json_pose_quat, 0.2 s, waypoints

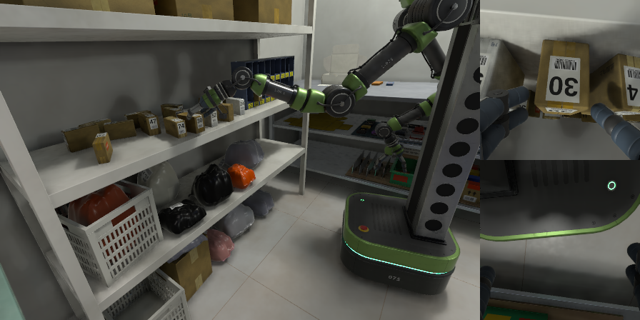R 32 -219 446, 0 0 -100, 100 0 0, 126, tips 0 -75 146, 12 74 147, -12 74 147. L 840 455 892, 78 -22 -59, 27 96 0, 61, tips 0 39 145, 12 -38 146, -12 -39 147. Base. Camera 302 1248 1114, 38 -83 -41, -92 -39 -6
{"right": {"position": [0.032, -0.219, 0.446], "rotation": [0.000, -0.708, -0.707, 0.001], "gripper": 0.126, "thumb": [0.000, -0.075, 0.146], "index": [0.012, 0.074, 0.147], "middle": [-0.012, 0.074, 0.147]}, "left": {"position": [0.840, 0.455, 0.892], "rotation": [0.450, 0.123, 0.883, -0.061], "gripper": 0.061, "thumb": [0.000, 0.039, 0.145], "index": [0.012, -0.038, 0.146], "middle": [-0.012, -0.039, 0.147]}, "base": [0.000, 0.000, 0.000]}

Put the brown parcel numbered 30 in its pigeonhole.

{"left": {"position": [0.844, 0.454, 0.876], "rotation": [0.450, 0.123, 0.883, -0.060], "gripper": 0.062, "thumb": [0.000, 0.040, 0.145], "index": [0.012, -0.039, 0.146]}}
